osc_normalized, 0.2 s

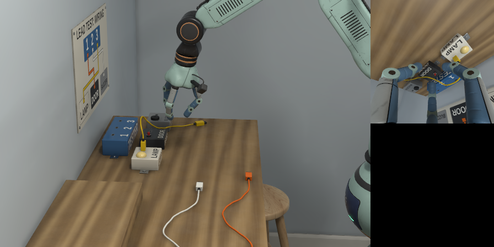R 531 -121 991, 19 -13 -97, 97 20 16, 47, tips 0 -32 147, 27 16 147, -28 16 147. Base. Camera 384 1512 1557, 7 -94 -34, -100 -7 0

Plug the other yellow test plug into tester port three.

[-0.049, -0.289, -0.097, -0.134, 0.278, 0.125, 0.30, 0.000, 0.000, 0.000, 0.000, 0.000, 0.000, 0.000, 0.000, 0.000, 0.000, 0.000, 0.000]
